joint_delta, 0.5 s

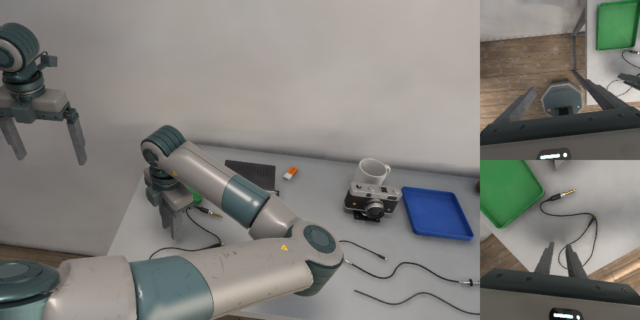R joints 52 59 -56 128 -105 102 -72, 463 -319 53, 0 0 -100, -73 -68 0, 30. L joints 108 11 -100 103 -74 81 -91, 521 -42 208, 0 0 -100, 0 -100 0, 128. Torso joints 674. Base. Camera -77 -462 776, 75 -1 -67, 5 -100 7

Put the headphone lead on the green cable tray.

R506483459604499510237503 B500500500
